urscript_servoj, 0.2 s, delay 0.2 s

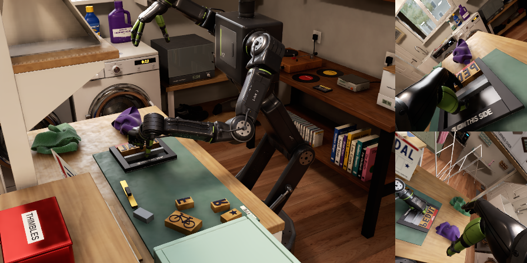R joints 120 9 -78 95 -96 101 -95, 424 52 398, 0 0 -100, 100 0 0, 96, tips 15 -12 123, 21 106 124, 4 106 125, -13 107 122, -28 104 102. L joints 35 28 -16 76 81 -88 -69, 515 194 39, 4 -22 -97, -14 96 -23, 19, tips 15 -23 124, 15 -71 125, 7 -43 74, -10 -40 64, -21 -39 59. Torso joints 457. Base. Camera 790 1551 788, -30 -84 -44, -94 34 -2
servoj([2.0888, 0.1567, -1.3697, 1.6646, -1.6822, 1.7619, -1.6573]) # right
rq_move(0) # right
set_thumb([0.015, -0.012, 0.123]) # right
set_index([0.021, 0.106, 0.124]) # right
set_middle([0.004, 0.106, 0.125]) # right
set_ring([-0.013, 0.107, 0.122]) # right
set_little([-0.028, 0.104, 0.102]) # right
servoj([0.6160, 0.4964, -0.2840, 1.3308, 1.4172, -1.5302, -1.2037]) # left
rq_move(206) # left
set_thumb([0.015, -0.023, 0.124]) # left
set_index([0.015, -0.071, 0.125]) # left
set_middle([0.007, -0.043, 0.074]) # left
set_ring([-0.010, -0.040, 0.064]) # left
set_little([-0.021, -0.039, 0.059]) # left
set_torso([0.457])
set_base([0.000, 0.000, 0.0000])

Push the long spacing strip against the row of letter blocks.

servoj([2.0883, 0.1578, -1.3699, 1.6651, -1.6824, 1.7616, -1.6580]) # right
servoj([0.5667, 0.4621, -0.1827, 1.2492, 1.5663, -1.5159, -1.3355]) # left
rq_move(187) # left
set_thumb([0.015, -0.018, 0.124]) # left
set_index([0.015, -0.075, 0.125]) # left
set_ring([-0.010, -0.040, 0.066]) # left
set_base([0.000, 0.000, -0.0003])
